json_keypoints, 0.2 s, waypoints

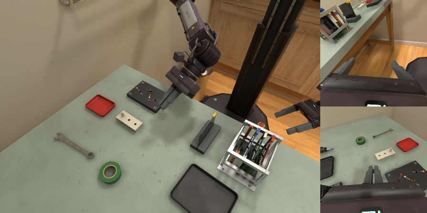R 643 -87 906, 76 -19 -62, -25 -97 -1, 5. L 333 247 783, 62 -59 -52, -79 -48 -39, 110. Camera 949 190 1381, -47 -45 -76, -67 74 -2
{"right": {"points": [551.4, -64.3, 980.5, 646.1, -74.7, 906.5, 640.0, -98.7, 906.2]}, "left": {"points": [258.4, 317.2, 845.3, 281.4, 215.4, 757.5, 383.6, 278.0, 807.8]}}

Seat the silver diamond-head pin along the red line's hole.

{"right": {"points": [552.9, -60.4, 968.9, 633.8, -110.0, 894.7, 621.3, -126.0, 894.6]}, "left": {"points": [258.8, 317.2, 845.1, 281.9, 215.3, 757.2, 384.1, 277.9, 807.7]}}
